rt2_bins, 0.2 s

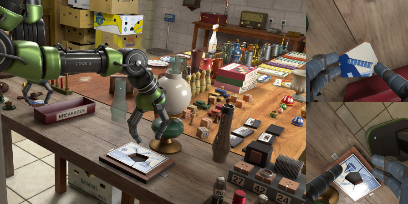R 314 -239 953, 0 0 -100, -98 21 0, 45, tips 0 -32 145, 12 30 146, -12 30 147. L 170 461 831, 0 0 -100, 98 -21 0, 52, tips 0 35 145, 12 -36 147, -12 -32 146. Base. Camera -172 -964 1380, 53 78 -34, 84 -53 9

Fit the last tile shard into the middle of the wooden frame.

0 128 128 128 128 128 128 163 128 128 128 128 128 128 128 128 128 135 124 167 128 128 118 180 128 128 128 128 128 128 128 128 128 128 128 128
